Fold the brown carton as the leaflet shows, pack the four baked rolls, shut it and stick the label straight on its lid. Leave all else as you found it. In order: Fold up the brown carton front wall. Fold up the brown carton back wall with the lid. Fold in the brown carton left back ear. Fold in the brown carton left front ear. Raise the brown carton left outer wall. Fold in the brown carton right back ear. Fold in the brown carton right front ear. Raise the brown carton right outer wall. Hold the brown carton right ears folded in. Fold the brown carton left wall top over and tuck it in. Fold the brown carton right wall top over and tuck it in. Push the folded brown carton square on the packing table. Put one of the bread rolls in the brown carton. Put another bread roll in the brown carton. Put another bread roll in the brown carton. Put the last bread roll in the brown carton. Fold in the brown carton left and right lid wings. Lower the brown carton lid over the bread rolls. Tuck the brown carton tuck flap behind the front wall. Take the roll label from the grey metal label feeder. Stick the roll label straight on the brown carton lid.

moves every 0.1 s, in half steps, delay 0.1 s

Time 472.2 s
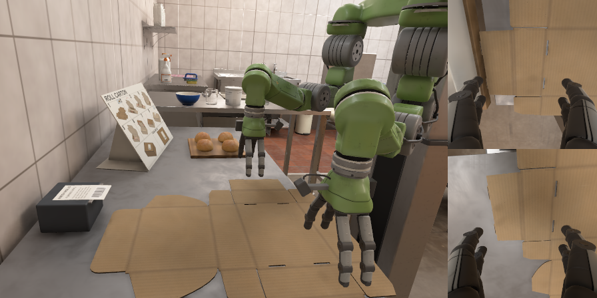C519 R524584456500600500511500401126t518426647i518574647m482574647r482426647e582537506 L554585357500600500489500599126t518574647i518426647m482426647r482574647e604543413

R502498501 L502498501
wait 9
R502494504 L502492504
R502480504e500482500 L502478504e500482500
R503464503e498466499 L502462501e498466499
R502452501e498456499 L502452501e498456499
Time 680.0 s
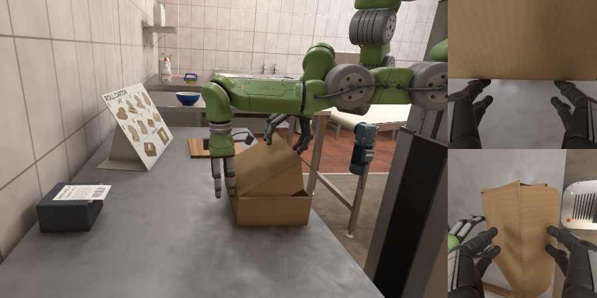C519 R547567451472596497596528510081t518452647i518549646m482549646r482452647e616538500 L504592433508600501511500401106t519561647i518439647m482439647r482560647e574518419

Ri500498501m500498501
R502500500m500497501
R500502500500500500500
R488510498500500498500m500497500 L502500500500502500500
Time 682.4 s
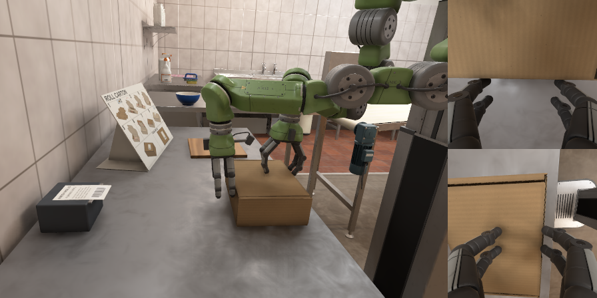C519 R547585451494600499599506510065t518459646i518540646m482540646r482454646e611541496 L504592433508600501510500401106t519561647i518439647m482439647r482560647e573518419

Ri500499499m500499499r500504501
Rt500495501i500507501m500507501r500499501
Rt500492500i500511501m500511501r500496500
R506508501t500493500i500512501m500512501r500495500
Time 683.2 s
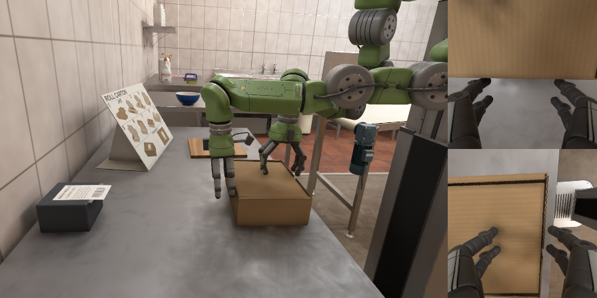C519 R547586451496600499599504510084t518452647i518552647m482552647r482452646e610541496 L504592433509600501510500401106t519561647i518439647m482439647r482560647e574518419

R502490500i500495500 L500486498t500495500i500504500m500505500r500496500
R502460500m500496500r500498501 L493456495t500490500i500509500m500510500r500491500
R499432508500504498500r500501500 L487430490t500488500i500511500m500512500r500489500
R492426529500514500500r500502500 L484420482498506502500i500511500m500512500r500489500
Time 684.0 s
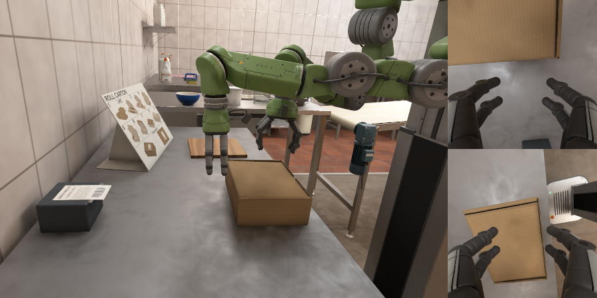C519 R543570462496600498599504490081t518452647i518549647m482549647r482451647e609533498 L498574424505600497497497400073t519547647i518458644m482460642r482542644e571512416

R460486606498554502500 L468492391482554512500t500492491i500504493m500504493
R461484608498556502500 L471494389482554512500t500491488i500502495m500501497r500498495
R461484608498556502500 L472494391482556512500t500496493i500501497r500498497
R462486606498554502500e472484516 L470492391482556512500t500497495r500499498
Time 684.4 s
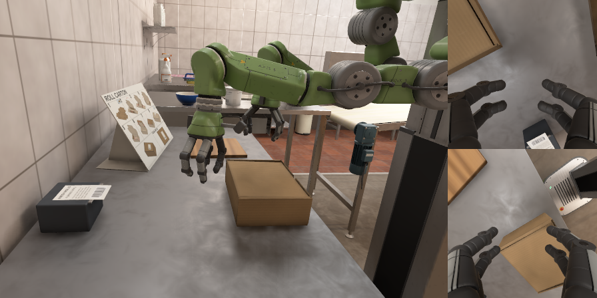C519 R534567485495600497587503452081t518452647i518549647m482549647r482452647e608533502 L490572400494599485459483410054t519537638i518467633m482468631r482533632e571517409

R459486608500554500500 L468492391482556512500t500498497
R459484608500556500500 L468494391482556512500t500497499i500502499m500503499r500498499
R459486608498556502500e458484527 L469494389482556512500t500495501i500508497m500508497r500492497
R462486606498554502500 L469492389484554514500t500500499i500499500m500499500r500500501
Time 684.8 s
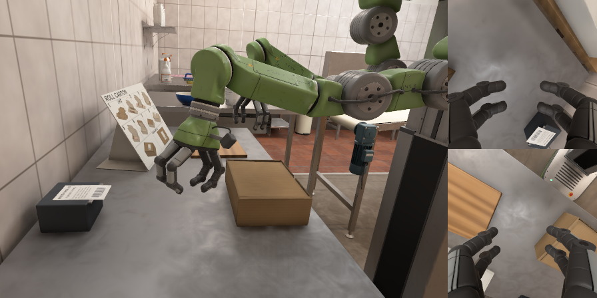C519 R525564508494600497561502421081t518452647i518549647m482549647r482452647e601530506 L483571377479595478428470437049t519533632i518468630m482468631r482532630e573521400

R461484608500554502500e455480534 L474494406486546512500t500500498i500498501m500497501r500502501
R459482608500556502500 L489496448491526507500
R466484590500546502500 L498496486t500500499
R483492552500526502500 Lr500501500
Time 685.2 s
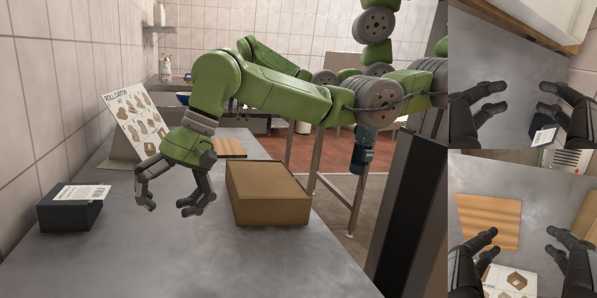C519 R516561531493600498524500403081t518452647i518549647m482549647r482452647e591525514 L477570358466592479415460465047t519532631i518469630m482468630r482531630e573523391

L502498502500500502500
hold
hold
hold
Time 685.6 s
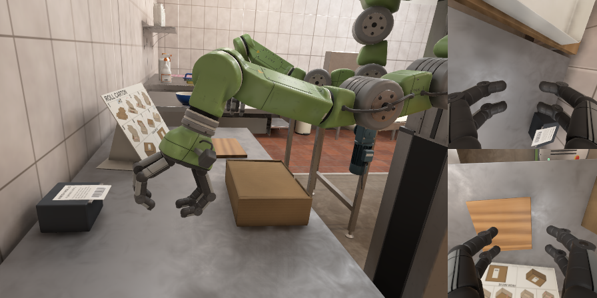C519 R514560538492600498513499401081t518452647i518549647m482548647r482452647e588525516 L477570358465591479415459466047t519532631i518469631m482468631r482532630e574523391

L502500500
R500500500
R500500498
hold
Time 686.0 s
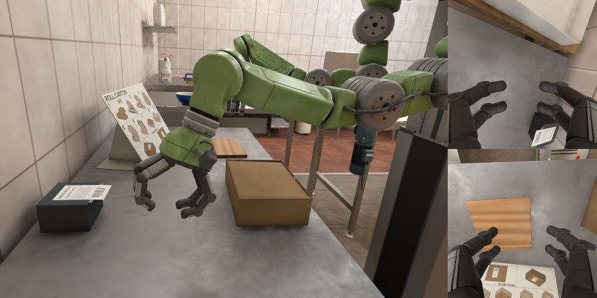C519 R514560537492600499513500401081t518452647i518549647m482548647r482452647e588525516 L477570358465591479415459466047t519532631i518469631m482468631r482532630e574523391

R502498498
hold
hold
B505500493
B515500480
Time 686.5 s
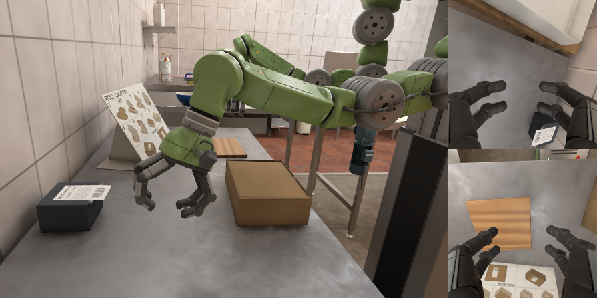C519 R514560537492600499513500401081t518452647i518549647m482548647r482452647e588525516 L477570358465591479415459466047t519532631i518469631m482468631r482532630e574523391

B527500464
B536500451
B542499443
B543499443
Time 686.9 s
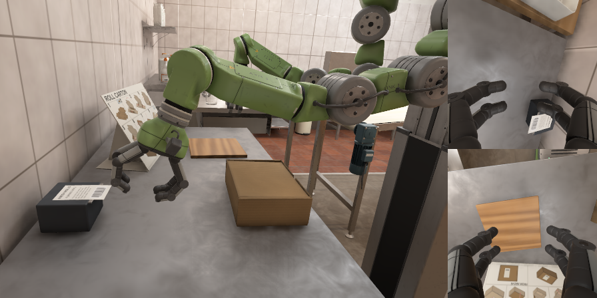C519 R513560548491600500503500400081t518452647i518549647m482548647r482452647e583525521 L459569374462591482413459474047t519532631i518469631m482468631r482532630e557523397

B539499447
B531500457
B520500471
B508500488
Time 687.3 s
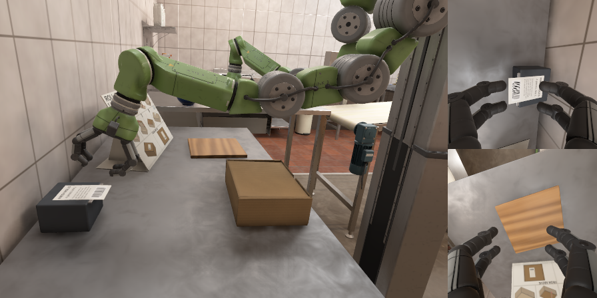C519 R510561568492600501488500401081t518452647i518549647m482548647r482452647e578525528 L429571404461591488409460488047t519532631i518469631m482468631r482532630e532523411

hold
hold
hold
hold
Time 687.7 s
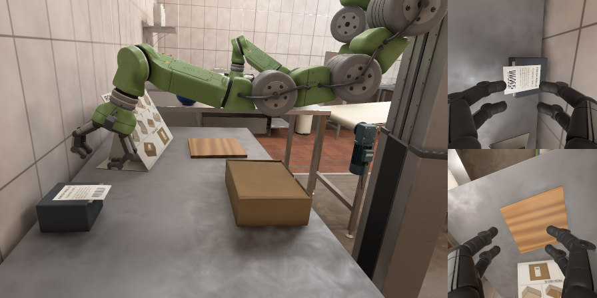C519 R512560570491600501486500401081t518452647i518549647m482548647r482452647e577525529 L428569408460591489409459490047t519532631i518469631m482468631r482532630e530523413

hold
hold
hold
hold
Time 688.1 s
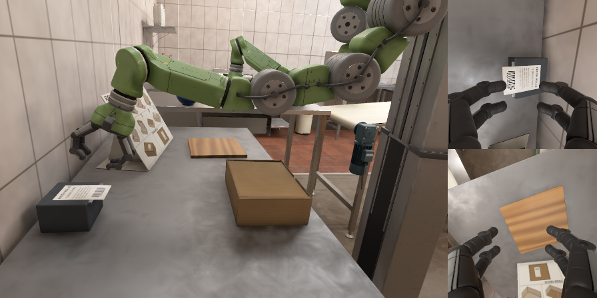C519 R511560570492600501486500401081t518452647i518549647m482548647r482452647e577525530 L427570408461591489409460490047t519532631i518469631m482468631r482532630e529523413

hold
L504524501
L503554504
L503566504
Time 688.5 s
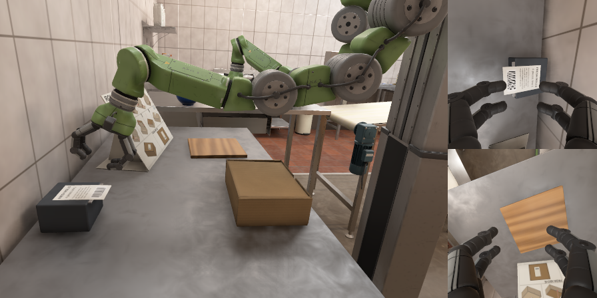C519 R512560570491600501486500401081t518452647i518549647m482548647r482452647e577525530 L428572408460591489409459490047t519532631i518469631m482468631r482532630e529524413

L503560504
L502552502
L502542500
L498534500
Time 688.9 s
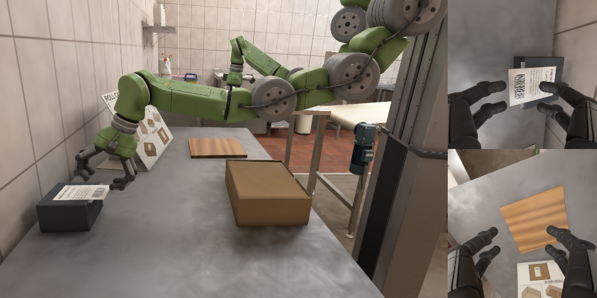C519 R511560570492600501486500401081t518452647i518549647m482548647r482452647e577525530 L428585409461591489409460490047t519532631i518469631m482468631r482532630e530527413

L496530499
L490522497
L481512497
L477504497
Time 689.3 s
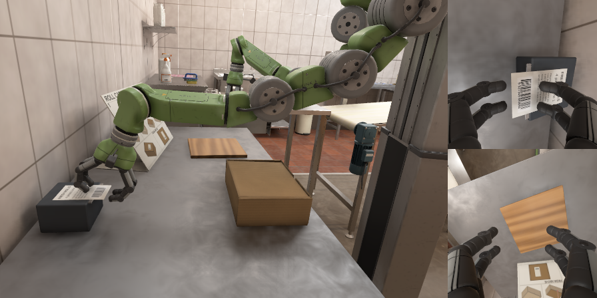C519 R511560570492600501486500401081t518452647i518549647m482548647r482452647e577525530 L426592408460591489409459490047t519532631i518469631m482468631r482532630e528526413

L479500497
L490496497
L500496498
hold
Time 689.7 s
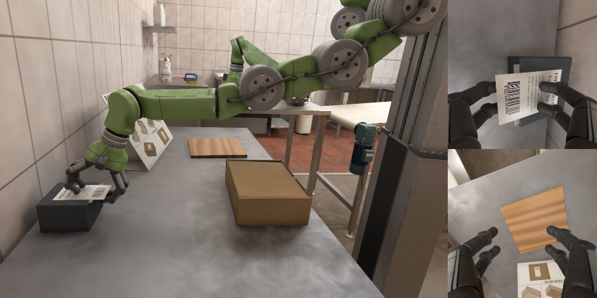C519 R511560570492600501486500401081t518452647i518549647m482548647r482452647e577525530 L421593408460591489409459490047t519532631i518469631m482468631r482532630e522521413

hold
hold
hold
L504496499
hold
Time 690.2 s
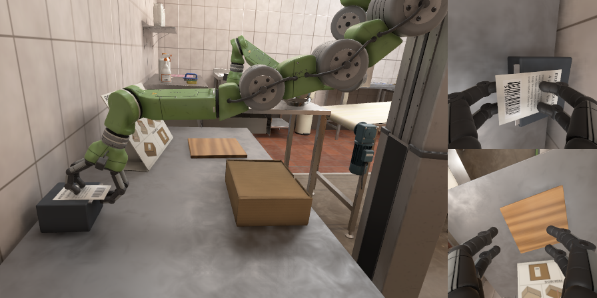C519 R511560570492600501486500401081t518452647i518549647m482548647r482452647e577525530 L421593408460591489409459490047t519532631i518469631m482468631r482532630e523521413

hold
hold
L506496499t500496500i500505500m500505500r500495500
L506494501
L508492501i500505500m500505500r500495500
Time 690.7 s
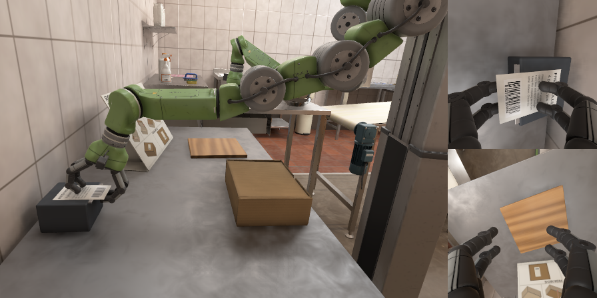C519 R511560570492600501486500401081t518452647i518549647m482548647r482452647e577525530 L422592408460591489409459490044t519530631i518471631m482470631r482530630e523521413

L506490499t500495500i500505500m500505500r500495500
L506490499t500495500i500505500m500505500r500495500
L506492499500500502500i500505500m500505500r500495500
L506492499t500497499i500505500m500505500r500495500
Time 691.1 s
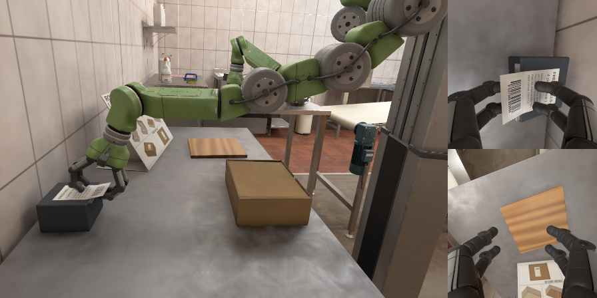C519 R511560570492600501486500401081t518452647i518549647m482548647r482452647e577525530 L422591408460591489409459490033t519525631i518476630m482475631r482525630e524522413

L506492499i500505500m500505500r500495500
L506492499t500497500i500505500m500505500r500495500
L506492499t500497500i500505500m500505500r500495500
L506490499t500496500i500505500m500505500r500495500
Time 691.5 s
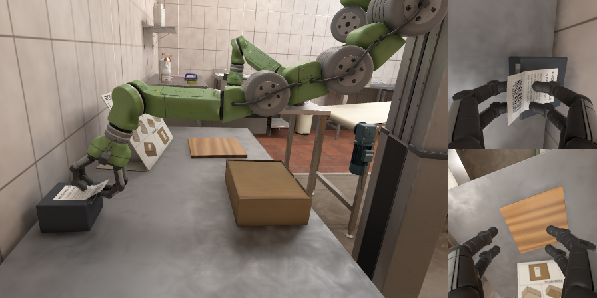C519 R511560570492600501486500401081t518452647i518549647m482548647r482452647e577525530 L423589408459591489410458490023t519521631i518482630m482482631r482518630e526524413

L506492499t500496500i500505500m500505500r500495500
L506492499t500496500i500505500m500505500r500495500
L506492499t500496500i500505500m500505500r500495500
L506490499498500502500t500496500i500505500m500505500r500495500
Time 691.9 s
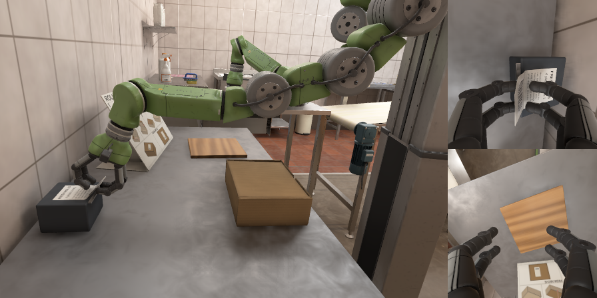C519 R511560570492600501486500401081t518452647i518549647m482548647r482452647e577525530 L424588408459591489410458490013t519516631i518488631m482487631r482512630e527524413

L506492499t500496500i500505500m500505500r500495500
Lt500496500i500505500m500505500r500495500
Lt500495500i500505500m500505500r500495500
Lt500495500i500503500r500499500
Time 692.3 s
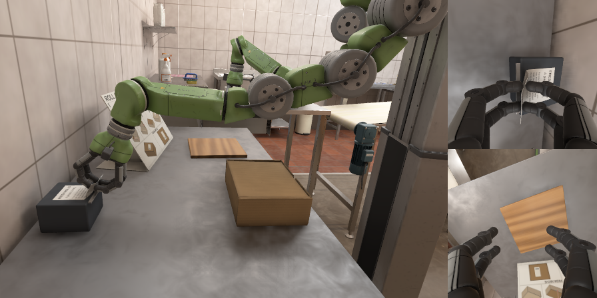C519 R511560570492600501486500401081t518452647i518549647m482548647r482452647e577525530 L424587408458590488410457491002t519512631i518494631m482493631r482507631e528525413

Lt500495500i500501500m500501500
Lt500500499i500503498m500503498r500496498
L502500500t500499498i500507496m500506496r500492496
L502498500t500497496i500510494m500509494r500489494
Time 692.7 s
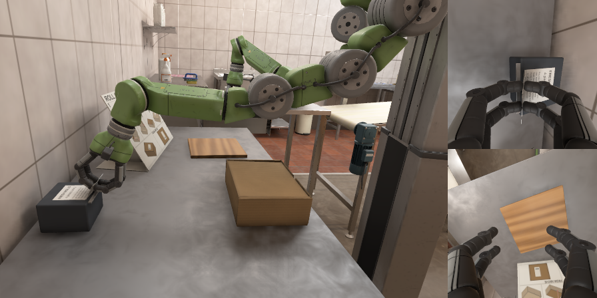C519 R511560570492600501486500401081t518452647i518549647m482548647r482452647e577525530 L424587408459590488410457491000t519508631i518494631m482494631r482507631e528525413

L498488500500500502500i500509495m500508495r500490494
L494476499501500504500i500508495
L492470499501500504500
L488468498499500506500
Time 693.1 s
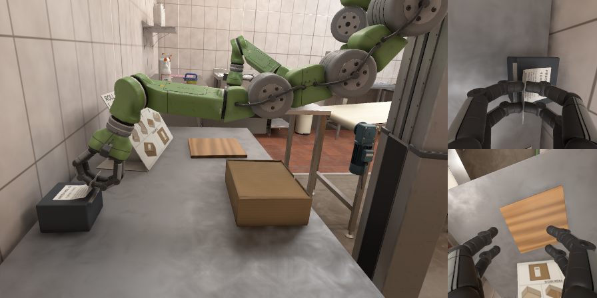C519 R511560570492600501486500401081t518452647i518549647m482548647r482452647e577525530 L423584408457590489411456490000t519508629i518496630m482495630r482507631e528525413

L485470496i500506496
L481468497499500504500t500496498
L481466497501500506500
L486462498501500506500
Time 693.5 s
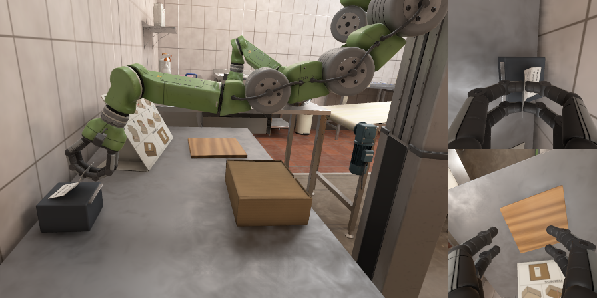C519 R511560570492600501486500401081t518452647i518549647m482548647r482452647e577525530 L419578408454588488412453491000t519509629i518496630m482495630r482506631e526522413

L490450497499500508500
L494442499499502508500
L496440499499502508500
L496442499499500508500
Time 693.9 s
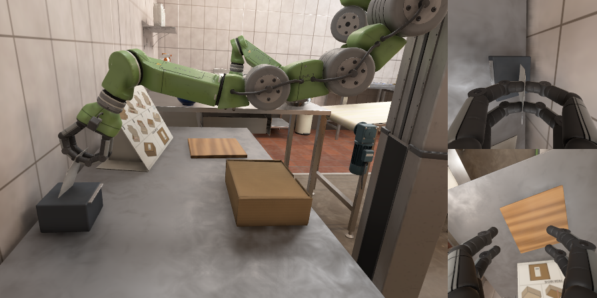C519 R511560570492600501486500401081t518452647i518549647m482548647r482452647e577525530 L416567407449585488415448491000t519509629i518496630m482495630r482506631e525520413

L500464498
L500486498500500502500
hold
hold
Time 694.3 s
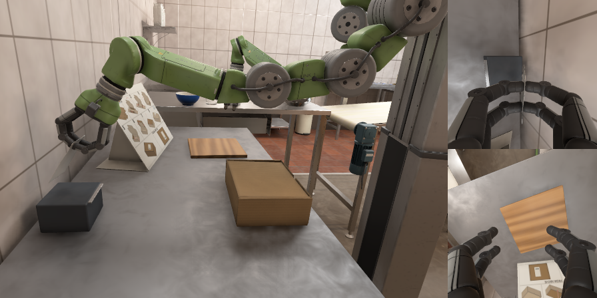C519 R511560570492600501486500401081t518452647i518549647m482548647r482452647e577525530 L416561407447584488416446491000t519509629i518496630m482495630r482506631e526519413

hold
hold
L555496514499498504500
L603494530499498506500
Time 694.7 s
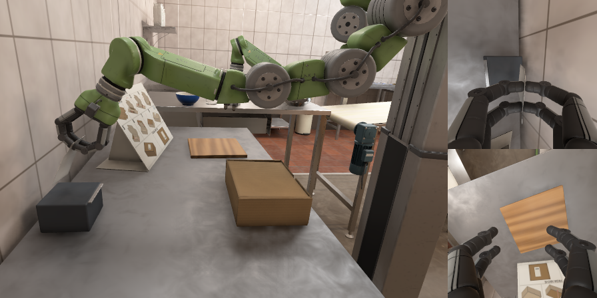C519 R511560570492600501486500401081t518452647i518549647m482548647r482452647e577525530 L416561407446584488417445491000t519509629i518496630m482495630r482506631e526519413

L626496537499498506500
L626492537499498506500
L624496535499498504500
L622496535499498504500
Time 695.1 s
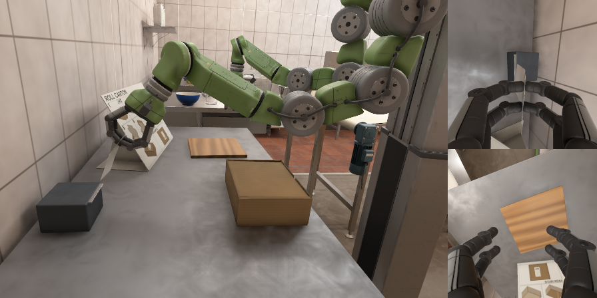C519 R512560570492600501486500401081t518452647i518549647m482548647r482452647e577525530 L443560415442580486420441491000t519509629i518496630m482495630r482506631e548535416

L620496535501498504500e604542503
L622496535501498506500e605536499
L622496535499498506500e606526493
L622494535499498504500e603516487
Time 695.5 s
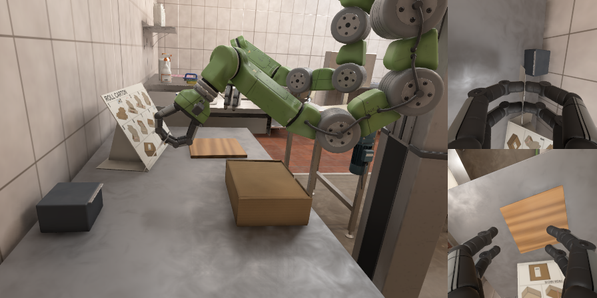C519 R511560570492600501486500401081t518452647i518549647m482548647r482452647e577525530 L468559423438577485423437490000t519509629i518496630m482495630r482506631e571544417

L624496535501498504500e602512477
L624496535501500504500t499497499i500506497r500490494e598506468
L622496533499498504500e591500457
L620496533499498504500e579492444
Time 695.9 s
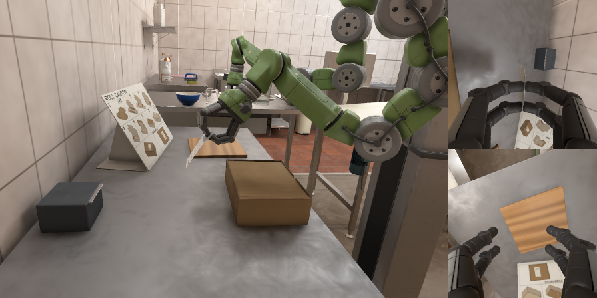C519 R511560570492600501486500401081t518452647i518549647m482548647r482452647e577525530 L494557430435574484426433490000t518509630i518497630m482494630r482506631e593547412

L622496535499498504500e561488433
L622498535501498504500e537484422
L611508531501498504500e512490426
L594520525501500504500
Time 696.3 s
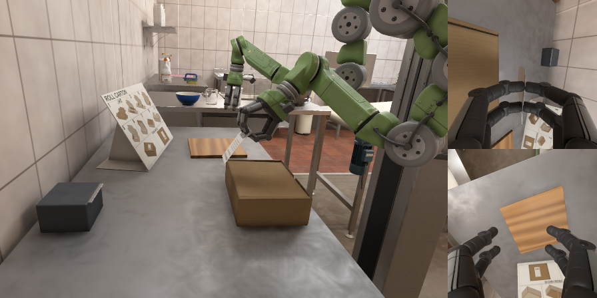C519 R511560570492600501486500401081t518452647i518549647m482548647r482452647e577525530 L520557438432571483429430489000t518509630i518497630m482494630r482506631e607545398

L569536514
L546546508
L533550505
L529548506
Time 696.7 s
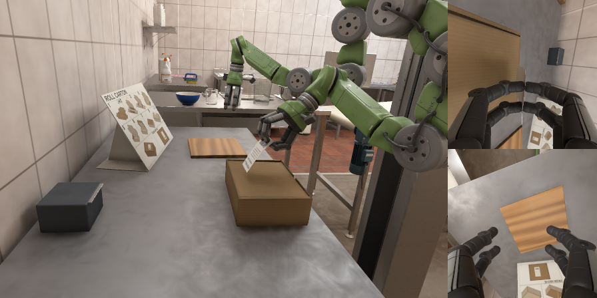C519 R511560570492600501486500401081t518452647i518549647m482548647r482452647e577525530 L532565441431570483430429489000t518509630i518497630m482494630r482506631e605543385

L525540505500500498500
L521534503499500496500
L518530501501500494500
L516528502501500492500
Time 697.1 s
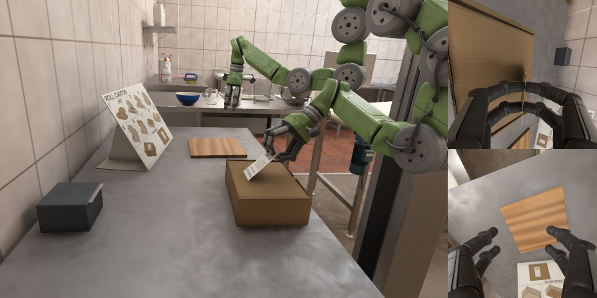C519 R511560570492600501486500401081t518452647i518549647m482548647r482452647e577525530 L537573442432571482429430489000t518509630i518497630m482494630r482506631e603543381

L516528502503500490500
L514524502503500490500
L510514501
Le497522507
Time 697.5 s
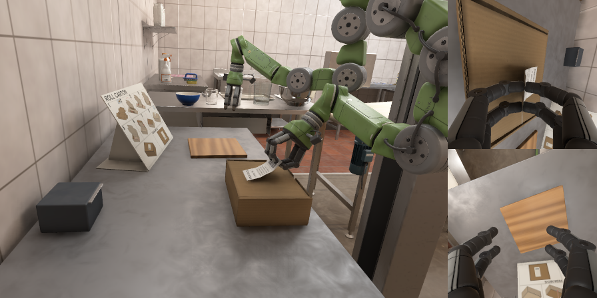C519 R511560570492600501486500401081t518452647i518549647m482548647r482452647e577525530 L540579442437576483425435488000t518509630i518497630m482494630r482506631e603543381

L504500499
Le501514506
hold
hold
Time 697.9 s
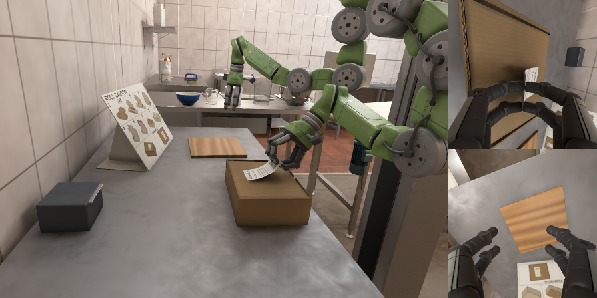C519 R511560570492600501486500401081t518452647i518549647m482548647r482452647e577525530 L540579442438576483425436488000t518509630i518497630m482494630r482506631e603545381

L504508499501498492500
L506516501503498481500
L506518501505500479500
L506518501505500479500
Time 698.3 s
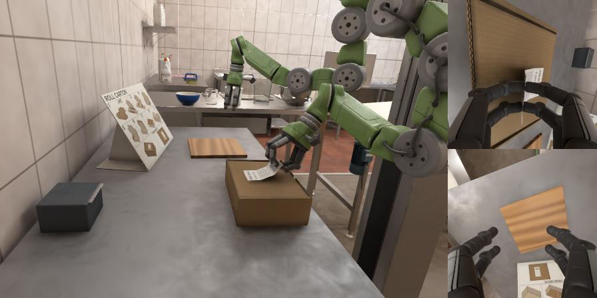C519 R511560570492600501486500401081t518452647i518549647m482548647r482452647e577525530 L541581443443580483421441487000t518509630i518497630m482494630r482506631e604545383

L504516499503500479500
L502514498503500479500
L502508498502500488500
hold
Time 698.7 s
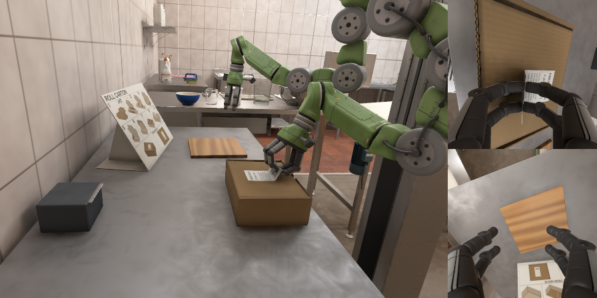C519 R511560570492600501486500401081t518452647i518549647m482548647r482452647e577525530 L542586443457589486412455485000t518509630i518497630m482494630r482506631e608545387

hold
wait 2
L502500498
L502502498t501496498i499505497m499508495r499490493
hold
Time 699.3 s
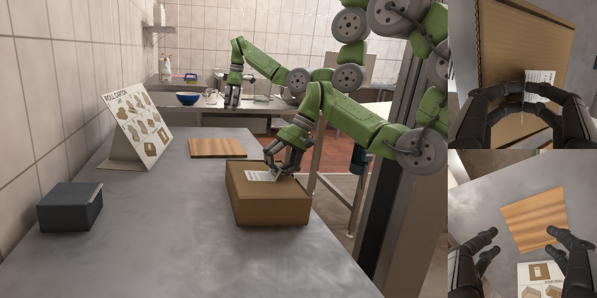C519 R511560570492600501486500401081t518452647i518549647m482548647r482452647e577525530 L542586443458589486412456485000t518509630i518497630m482494630r482506631e608545387

hold
hold
L502496498503508492500t500498498i499504497m499506497r499492495
L501494496506514483500t500499499i500502499m500502499r500497498
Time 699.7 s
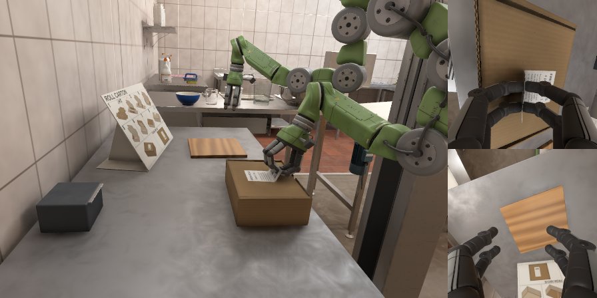C519 R511560570492600501486500401081t518452647i518549647m482548647r482452647e577525530 L542586443457589486412456485000t519509630i518496630m482494630r482506630e608545387

L499496494507510475500t500501500i500499500m500499500r500501500e513504535
L497498496507504467500t500502500i500499500
L494498499509502462500t500502500i500498500m500498500r500502500
L494500499509500460500t500503500i500498500m500497500r500502500
